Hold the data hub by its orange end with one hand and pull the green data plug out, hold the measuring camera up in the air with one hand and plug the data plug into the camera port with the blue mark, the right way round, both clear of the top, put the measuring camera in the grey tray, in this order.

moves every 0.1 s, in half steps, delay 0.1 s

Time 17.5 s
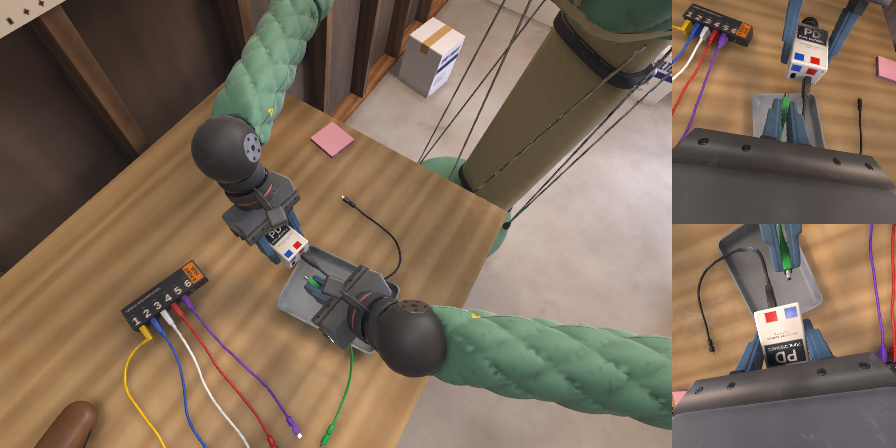C563 R489646309532591473436500423050e507599448 L500645294444567549565500576009e651568254

R513496491
hold
hold
R501496503
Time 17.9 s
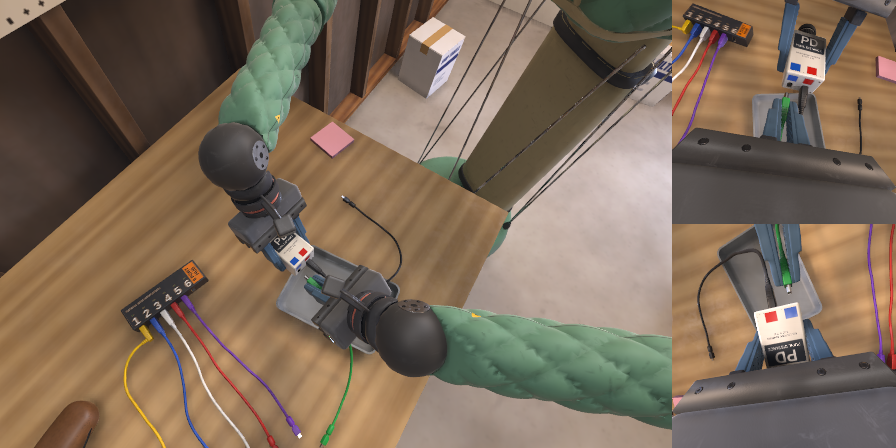C563 R491646307532591472436499424050e508598445 L500645294444567549565500576009e651568254

hold
hold
R501494503
hold
R500492504
R500494504
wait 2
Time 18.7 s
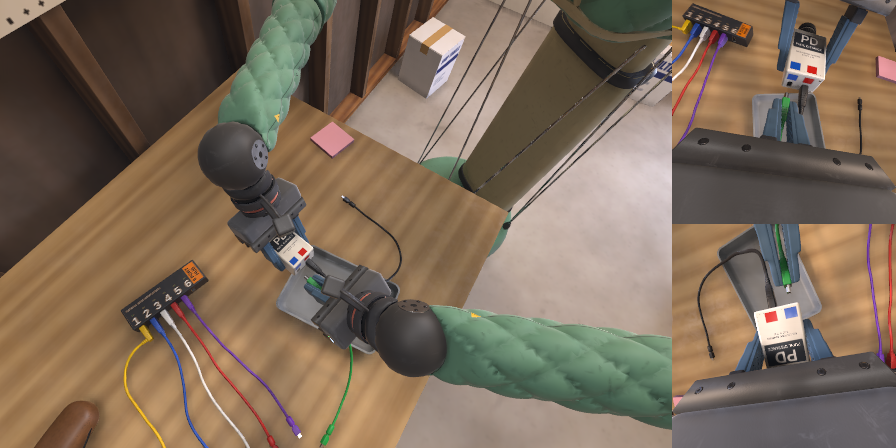C563 R491646307532591472436499424050e508598446 L500645294444567549565500576009e651568254

hold
L499496506
L498496510
L494496513
L494496513
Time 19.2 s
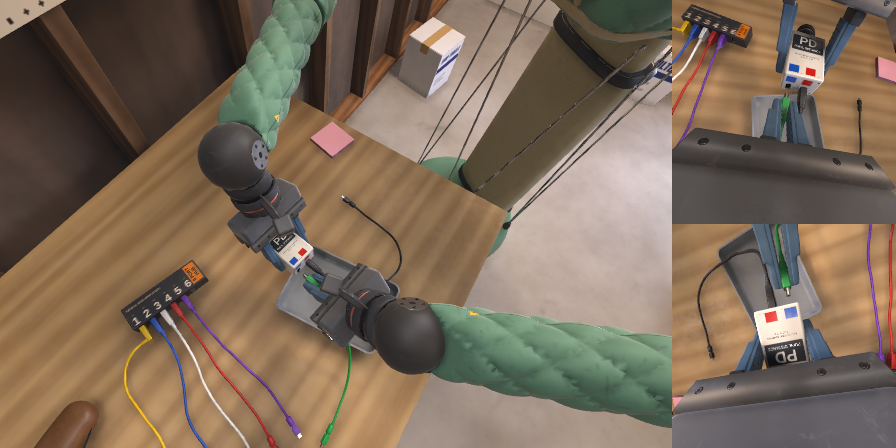C563 R491646307532591472436499424050e508598445 L499645295444567549566500576009e650568254

L496496509
L497496505
hold
hold
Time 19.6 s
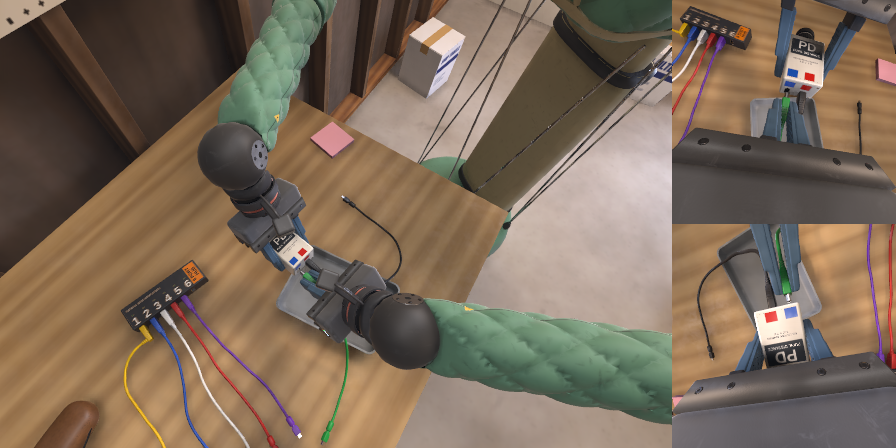C563 R491646307532591472436499424050e508598445 L498645296444567549565500576009e649569254

hold
hold
hold
L500496504
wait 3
L499498506
L498498508
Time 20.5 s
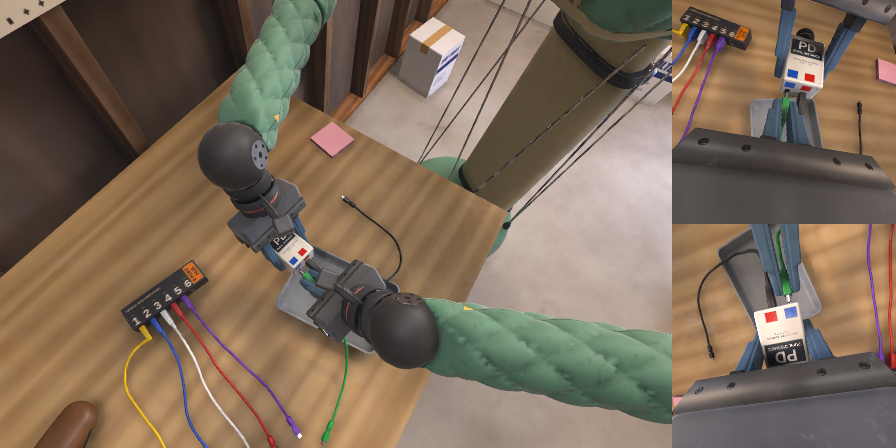C563 R491646307532591472436499424050e508598445 L498645296444567549565500576009e649569254

L496498509
L494496508
L496496509
L496496509
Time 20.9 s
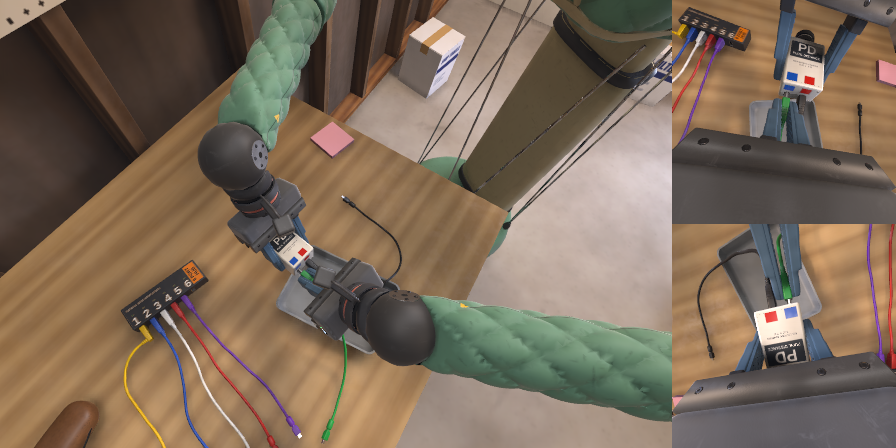C563 R491646307532591472435499424050e508598445 L497646297444567549565500576009e648569254

L493496510
L490496513501500503500
R504494500499498497500 L488496516
L484496519503500504500
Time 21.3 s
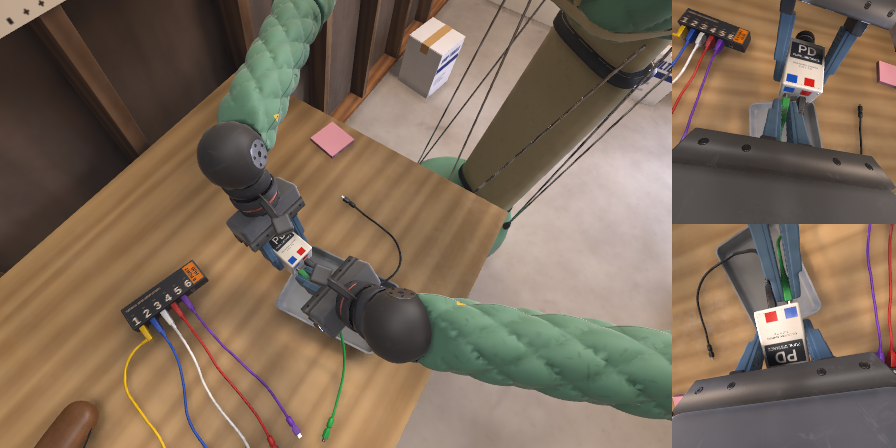C563 R490646308531591473435499424050e508598446 L496646298444567549565500576009e647570254

L484496519503500504500
L487498518503500504500
hold
R512494497 L497496512
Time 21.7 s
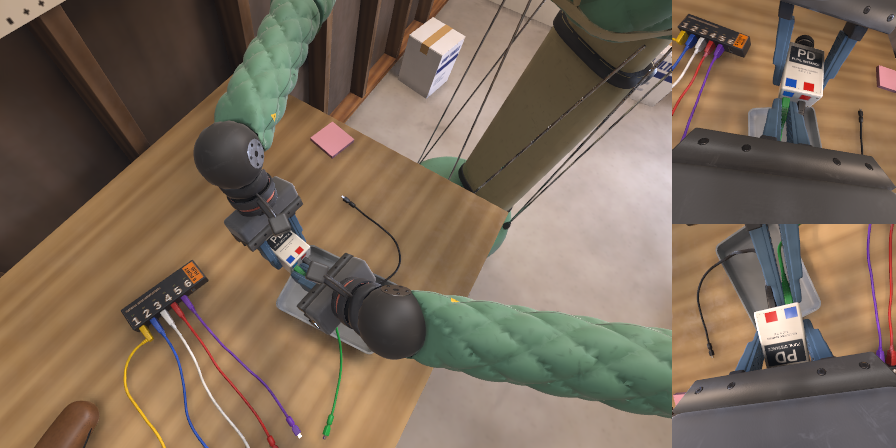C563 R490646308532591473435500424050e508598446 L494646299442565549565500576009e646571255

L502496505500500500500
L506496501498500499500
L510496498497500496500
L510496498
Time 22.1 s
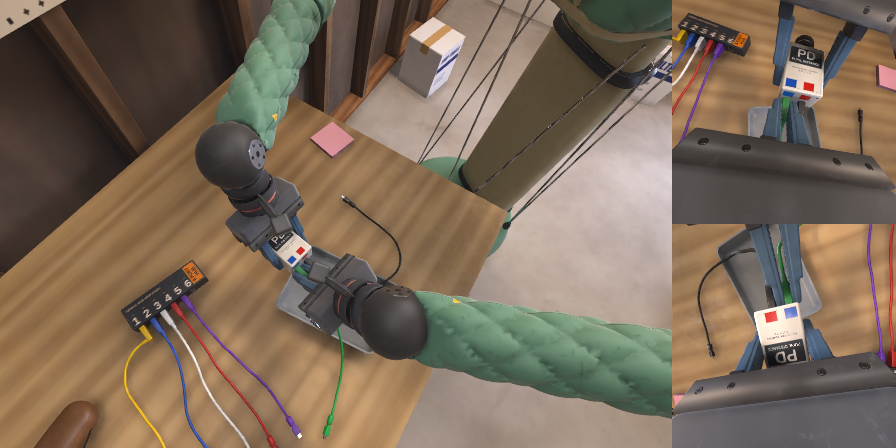C563 R490646308532591473436500424050e508598445 L495646299443566549565500576009e647570255

L507496499498500499500
hold
hold
L502498501498500499510
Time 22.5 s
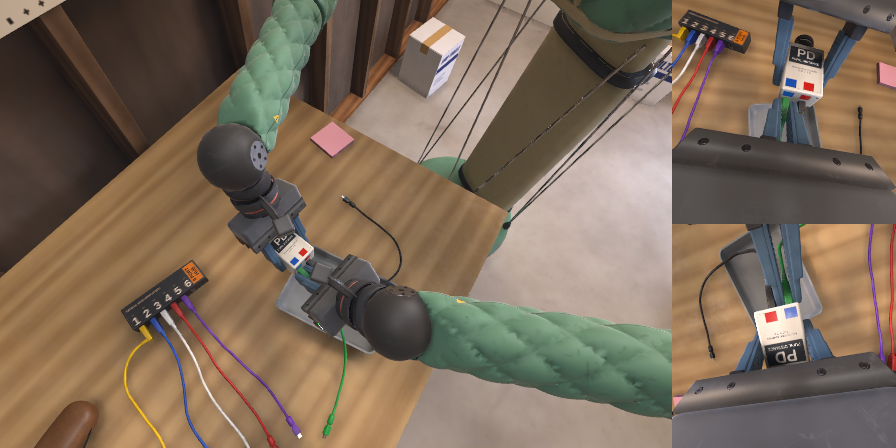C563 R491646307533590473436500423050e508598445 L496646298443567548565500576009e647570254

L502498501498500499504
hold
L504496502500500500500
hold
hold
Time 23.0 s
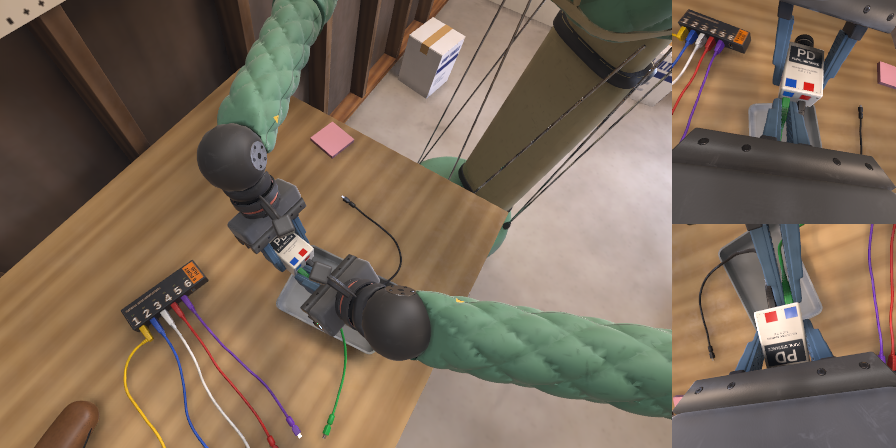C563 R491646307533590473436500423050e508598445 L496646298443567548565500576009e647570254

hold
L506490501
L513482495
R504498502499500502500 L525466485
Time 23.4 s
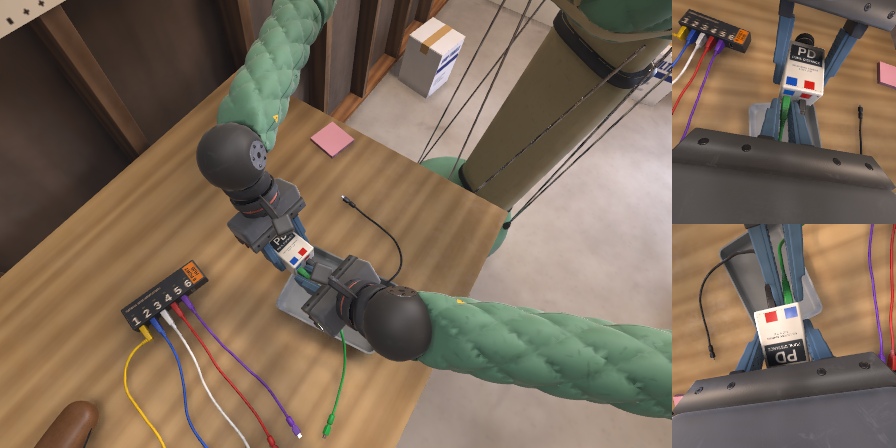C563 R491646307533590473436500423050e508598445 L496646298443567548565500576012e647569254

R511504496499498502500 L535450477
R528518487500490500500 L545430466500498500500e538466489
R547532476500482500500 L548420463500498500540
R559546468500476500500 L545424466500500500540
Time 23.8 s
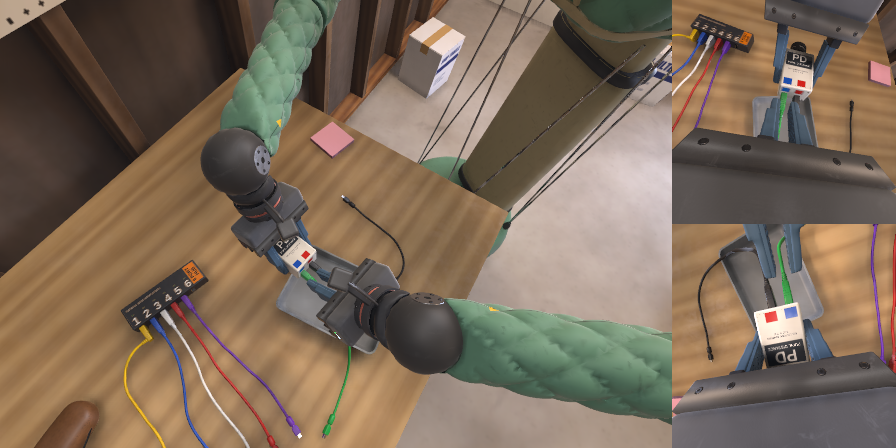C563 R493648306534590474439500421050e509599443 L503637293443567548564500576013e656563252

R565552465500474500500 L536442475500502500540
R557558467500476500500 L519462487500502500540
R544558477499482502500 L507482494500500500540
R524550491499490502500 L501492503500500500540
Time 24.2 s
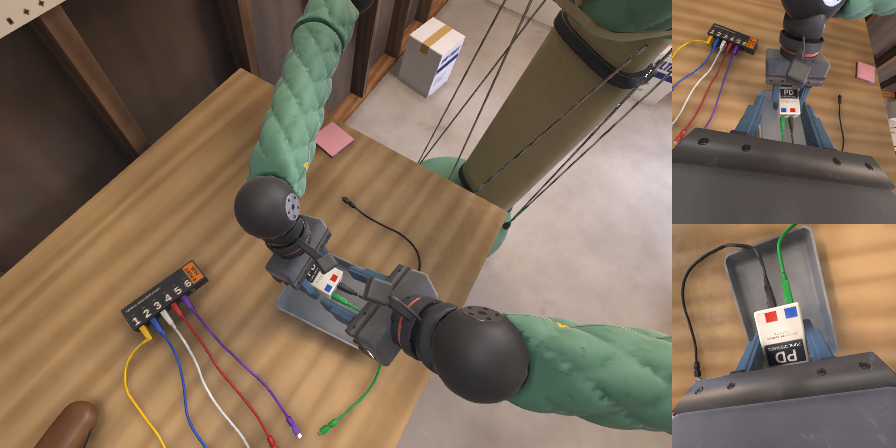C563 R506660298538590480454500411050e517600432 L510625287443567548565500576053e664557251

R512540499 L500494504500500500536
R503524504
R504512502500500500520
hold
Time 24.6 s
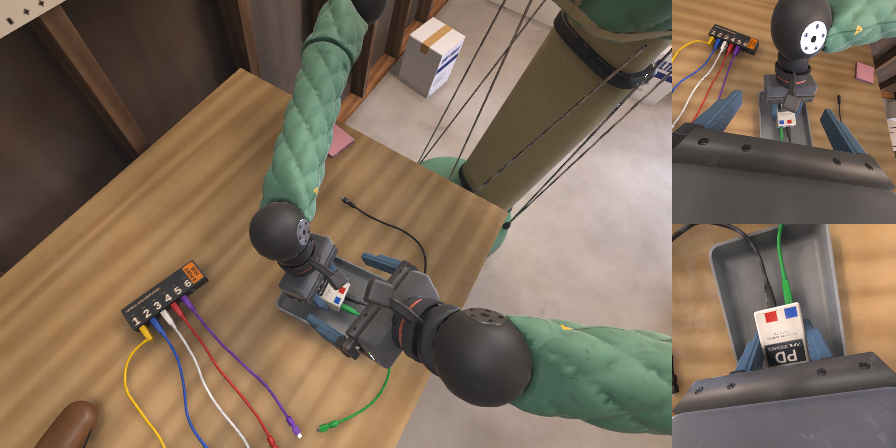C563 R509670296538591482458500409050e521603429 L510624287443567548565500576110e665557251

hold
L501498503
hold
L501496503
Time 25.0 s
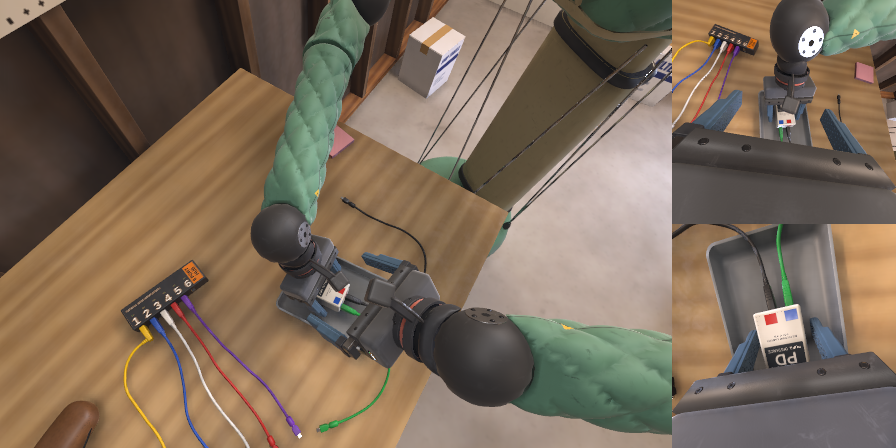C563 R509670296538591482458500409070e521603428 L510624287443567548565500576110e665557251

R503496504
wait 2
R501496503
hold
R501494503
R501480503
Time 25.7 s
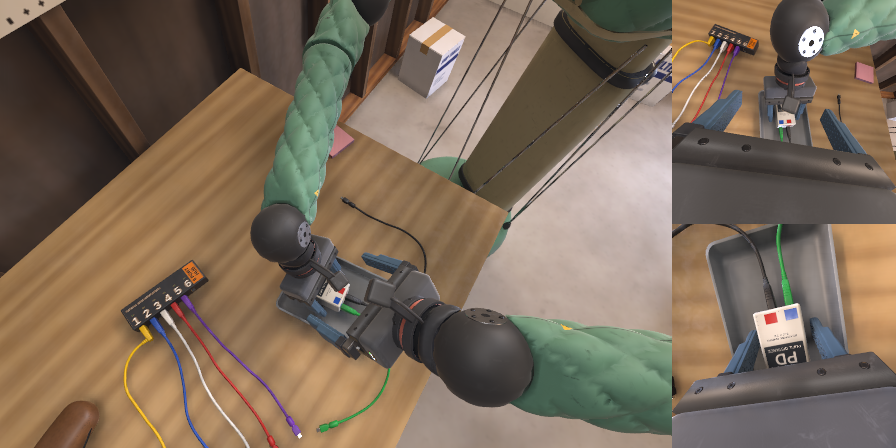C563 R509670296538591482458500409070e521603428 L510624286443567548565500576110e665557251

R501462503
R501436503e498482486
R500414504500500500540
R502404505
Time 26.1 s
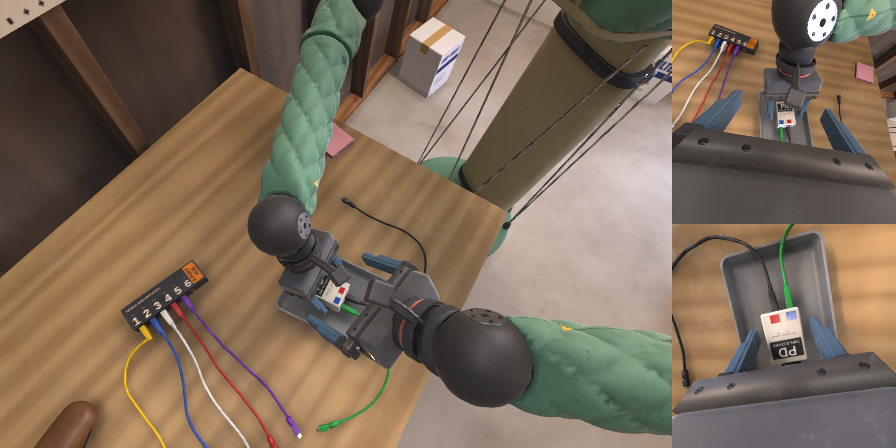C563 R509661296538591482457500409070e519601430 L510624286443567548565500576110e665557251

R500406504
R502426501
R502450501
R503474504
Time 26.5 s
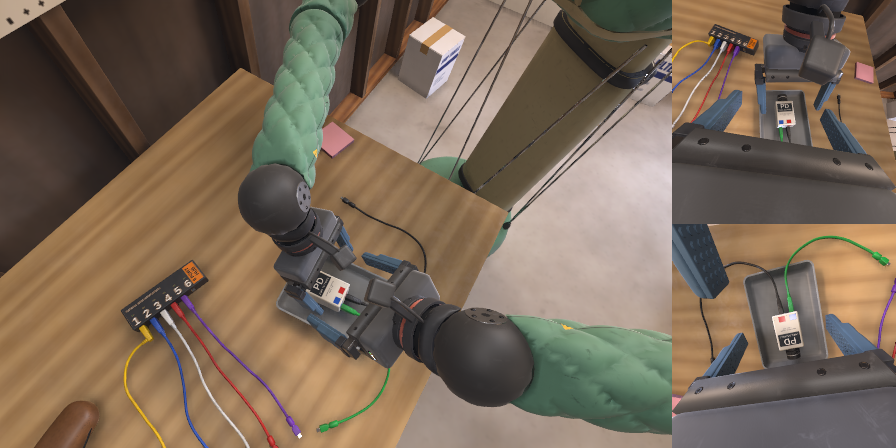C563 R509645296538591482458500409110e514595431 L510624287443567548565500576110e665557251

hold
hold
hold
R501496503
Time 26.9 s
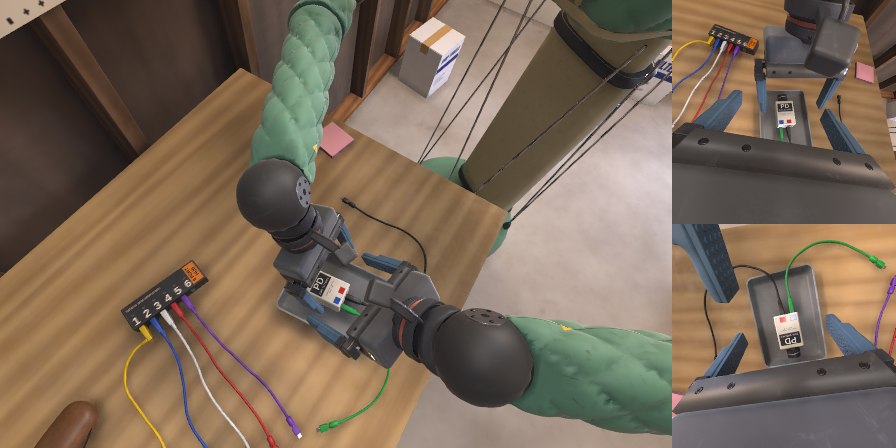C563 R509643296538591482458500409110e513594432 L510624286443567548565500576110e665557251

hold
hold
hold
hold
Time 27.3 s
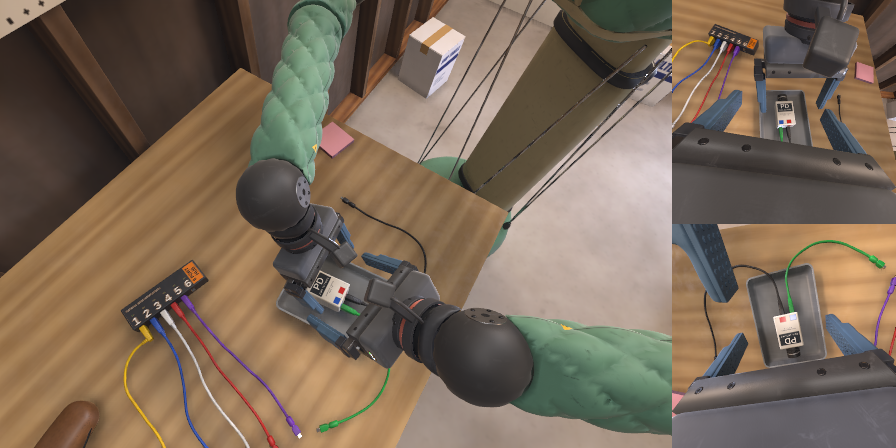C563 R509643296538591482458500409110e513594431 L510624287443567548565500576110e665557251

hold
hold
hold
hold
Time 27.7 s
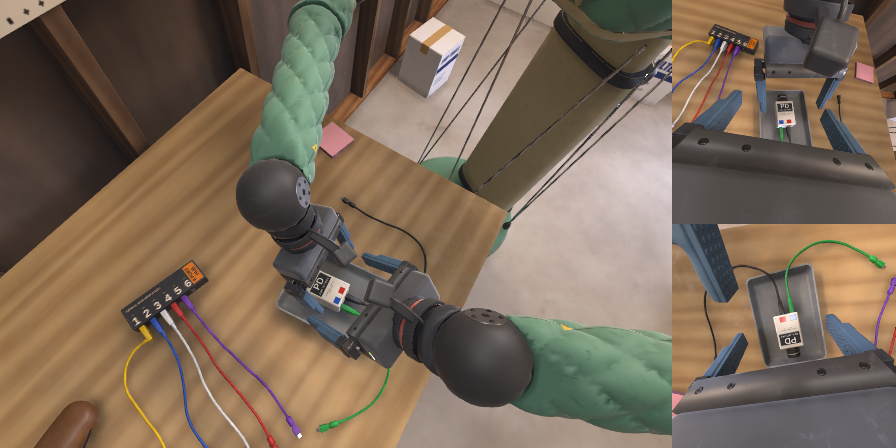C563 R509643296538591482458500409110e513594431 L510624286443567548565500576110e665557251

done
